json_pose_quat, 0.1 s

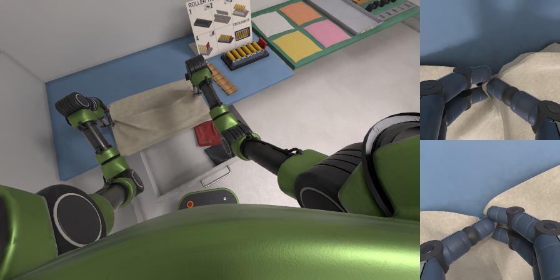R 696 -23 857, -2 0 -100, -99 -13 2, 0, tips 0 -4 140, 12 6 144, -12 6 144. L 568 429 856, -3 0 -100, 100 7 -3, 0, tips 0 5 141, 12 -7 144, -12 -7 144. Base. Head -9 66. Camera 94 -7 1544, 40 -6 -91, -15 -99 0
{"right": {"position": [0.696, -0.023, 0.857], "rotation": [0.008, 0.753, -0.658, -0.006], "gripper": 0.000, "thumb": [0.000, -0.004, 0.140], "index": [0.012, 0.006, 0.144], "middle": [-0.012, 0.006, 0.144]}, "left": {"position": [0.568, 0.429, 0.856], "rotation": [0.009, -0.682, -0.731, 0.009], "gripper": 0.000, "thumb": [0.000, 0.005, 0.141], "index": [0.012, -0.007, 0.144], "middle": [-0.012, -0.007, 0.144]}, "base": [0.000, 0.000, 0.000], "head": [-0.149, 1.149]}

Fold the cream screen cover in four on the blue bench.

{"right": {"position": [0.694, -0.023, 0.870], "rotation": [0.009, 0.753, -0.658, -0.007], "thumb": [0.000, 0.015, 0.129], "index": [0.012, -0.011, 0.135], "middle": [-0.012, -0.011, 0.135]}, "left": {"position": [0.568, 0.429, 0.870], "rotation": [0.010, -0.683, -0.731, 0.009], "thumb": [0.000, -0.014, 0.130], "index": [0.012, 0.010, 0.135], "middle": [-0.012, 0.009, 0.136]}}
